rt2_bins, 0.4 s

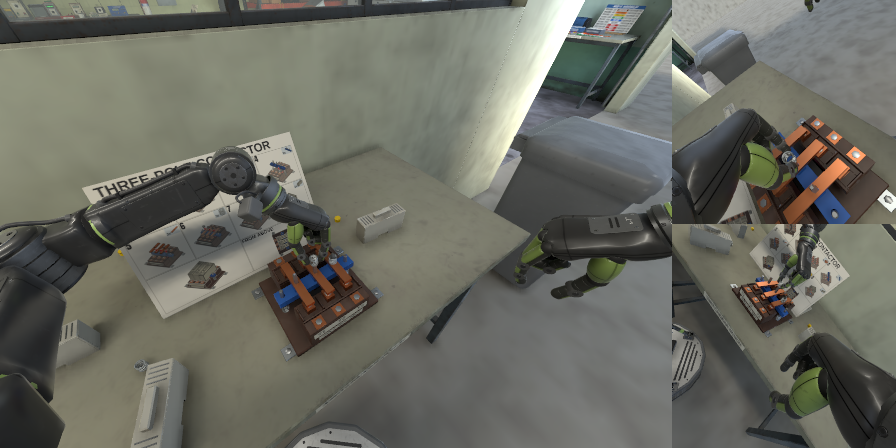R 336 -277 212, 0 0 -100, 43 90 0, 18, tips 15 24 124, 15 70 125, 6 44 74, -10 40 66, -21 39 60. L 415 79 136, -21 -9 -97, -39 92 0, 6, tips 15 -30 125, 16 -58 126, 6 -44 66, -10 -42 58, -22 -41 52. Base. Camera 104 6 534, 72 7 -70, 9 -100 0

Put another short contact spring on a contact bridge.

0 128 128 128 128 128 128 207 128 128 128 128 128 128 128 128 128 128 128 128 128 128 128 128 128 124 128 128 128 255 128 128 128 128 128 128 128 128 128 128 128 128 128 128 128 128 128 128
